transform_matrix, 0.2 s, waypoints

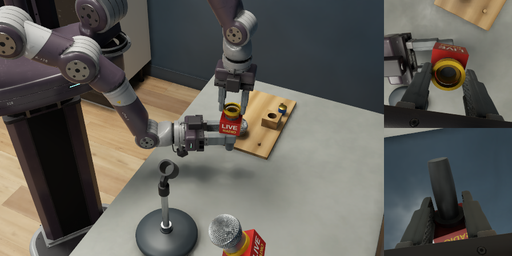R 365 404 134, 46 89 0, -89 46 0, 40. L 366 405 223, -2 -1 -100, 67 74 -2, 45. Base. Camera 1093 -115 921, -66 36 -66, 48 88 0
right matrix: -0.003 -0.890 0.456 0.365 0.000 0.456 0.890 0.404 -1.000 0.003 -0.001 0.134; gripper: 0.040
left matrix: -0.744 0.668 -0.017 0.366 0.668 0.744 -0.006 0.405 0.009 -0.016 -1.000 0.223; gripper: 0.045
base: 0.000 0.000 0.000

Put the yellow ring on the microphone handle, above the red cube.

right matrix: 0.001 -0.891 0.454 0.365 0.008 0.454 0.891 0.404 -1.000 0.002 0.007 0.135; gripper: 0.030
left matrix: -0.744 0.668 -0.006 0.367 0.668 0.744 -0.004 0.405 0.002 -0.007 -1.000 0.219; gripper: 0.041
